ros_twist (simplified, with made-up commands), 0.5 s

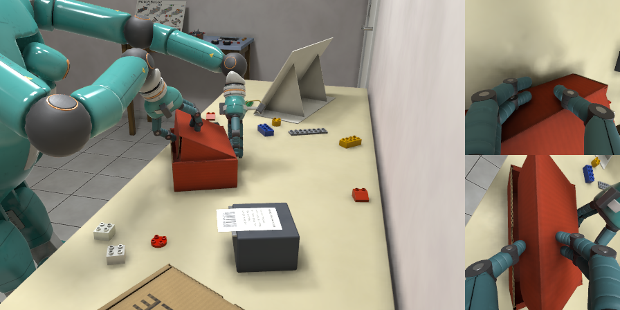R 466 -30 123, 40 44 -80, 89 4 46, 45, tips 0 -32 146, 12 26 146, -12 33 147. L 604 -12 51, -2 -48 -88, -11 -87 48, 30, tips 0 24 146, 12 -23 146, -12 -23 146. Base. Camera 464 -1050 498, 11 91 -40, 99 -12 1

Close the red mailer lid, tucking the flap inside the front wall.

right_twist: {linear: {x: 0.000, y: 0.000, z: -0.001}, angular: {x: 0.00, y: 0.00, z: 0.00}}
right_gripper: {position: 0.032}
right_thumb: {thumb_x: 0.000, thumb_y: -0.002, thumb_z: -0.001}
right_index: {index_x: 0.000, index_y: 0.002, index_z: 0.001}
right_middle: {middle_x: 0.000, middle_y: 0.002, middle_z: 0.000}
left_twist: {linear: {x: 0.000, y: 0.000, z: 0.000}, angular: {x: 0.00, y: 0.00, z: 0.00}}
left_gripper: {position: 0.030}
left_thumb: {thumb_x: 0.000, thumb_y: 0.000, thumb_z: 0.000}
left_index: {index_x: 0.000, index_y: 0.000, index_z: 0.000}
left_middle: {middle_x: 0.000, middle_y: -0.001, middle_z: 0.002}
cmd_vel: {linear: {x: 0.000, y: 0.000}, angular: {z: 0.000}}
